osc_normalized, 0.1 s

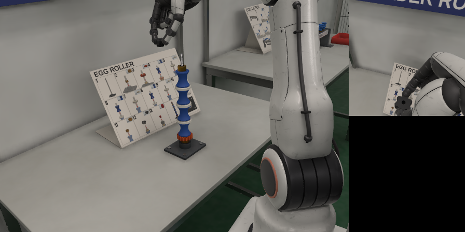R 581 -286 396, 10 46 -88, 98 -19 2, 14, tips 21 41 176, 22 89 178, 9 64 89, -14 60 80, -31 59 72. Base. Camera -34 513 617, 52 -73 -44, -82 -57 -5

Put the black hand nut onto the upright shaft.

[-0.091, -0.098, -0.013, 0.000, 0.000, 0.074, 1.00, 0.000, 0.000, 0.000, 0.000, 0.000, 0.000, 0.000, 0.000, 0.000, 0.000, 0.000, 0.000, 0.000, 0.000, 0.000, 0.000, 0.000, 0.000]
